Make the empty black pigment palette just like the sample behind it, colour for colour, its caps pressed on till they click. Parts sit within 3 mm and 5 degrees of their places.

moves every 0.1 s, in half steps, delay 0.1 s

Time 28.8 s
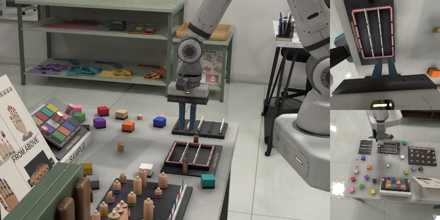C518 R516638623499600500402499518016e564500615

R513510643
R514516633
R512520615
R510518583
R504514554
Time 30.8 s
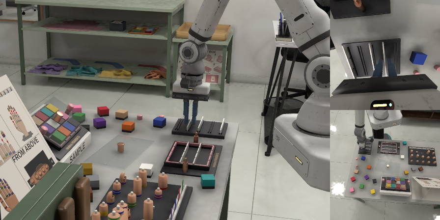C518 R519648659500600500402500518009e559508638

hold
hold
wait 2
R502490500
R502478498
R501462490500508500500
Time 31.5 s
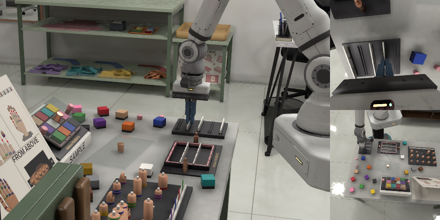C518 R519647659500600500402500518002e559507638

R499454476500516498500
R498456450502532496500
R496468428502548496500
R495482406504562496500
R494494394504570496500
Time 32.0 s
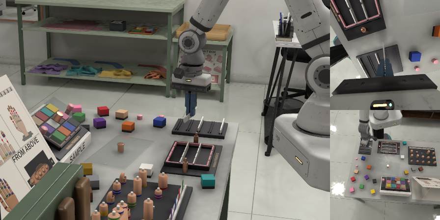C518 R519638648502600501410501543002e565502630

R495500388503574494500
R495500388501576494500
R495500388502578496500
R495500386502578496500
R494506384502576496500
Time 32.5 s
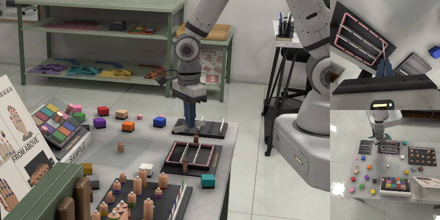C518 R518638621507600502454502589002e564501617

R493512388501574494500
R494524396501568494500
R495532410502560496500
R496530434502544498500
R497520458500528498500
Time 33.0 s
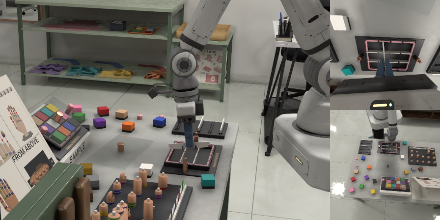C518 R517643595511599499509500600002e558504604

R498510482498514498500
R499504494498506500500
hold
hold
hold
